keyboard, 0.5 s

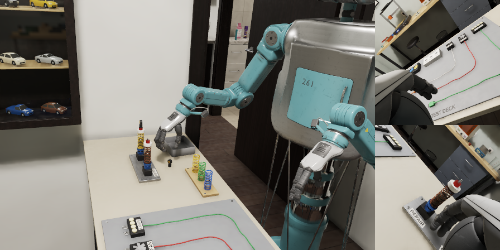R -36 555 1129, 0 100 0, -86 0 -51, 41, tips 15 19 124, 24 74 125, 6 75 126. L 349 472 743, 0 100 0, 77 0 64, 96, tips 15 12 123, 21 -106 124, 4 -106 125. Base. Camera 645, 2 38 93, 100 -6 0

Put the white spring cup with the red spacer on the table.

R> a50 r83 s49 e5
